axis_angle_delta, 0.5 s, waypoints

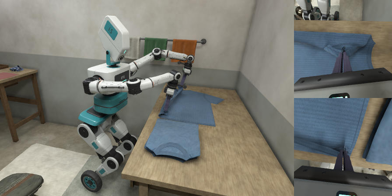R 494 20 858, -16 -3 -99, 18 -98 0, 4. L 488 471 901, -20 -7 -98, -35 94 0, 4. Base. Camera 844 -1149 1432, -37 85 -38, 91 41 3

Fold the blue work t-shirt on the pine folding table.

right position: 1.0 0.1 -1.8; rotation: -0.25 0.97 -0.01 3.8; gripper: 0.6
left position: 3.4 0.7 -5.1; rotation: 0.29 -0.55 0.79 0.4; gripper: 0.3
base: 0.0 0.0 0.0
